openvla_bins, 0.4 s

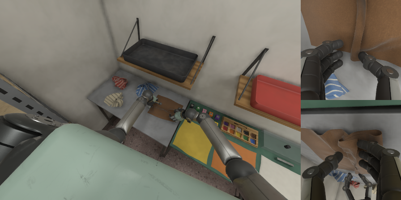R 197 120 911, -26 12 96, -55 80 -25, 30, tips 0 -25 145, 23 20 146, 0 23 147, -23 23 147. L 23 32 981, 18 28 94, -47 87 -16, 29, tips 0 24 145, 23 -23 147, 0 -23 146, -23 -23 147. Base. Head 23 54. Camera 845, 0 -58 -82

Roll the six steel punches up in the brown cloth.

119 141 118 128 128 128 60 128 128 128 128 129 128 128 128 128 128 128 128 121 137 121 128 128 128 65 128 130 128 128 128 128 128 128 128 128 128 128 128 128 128 128 128
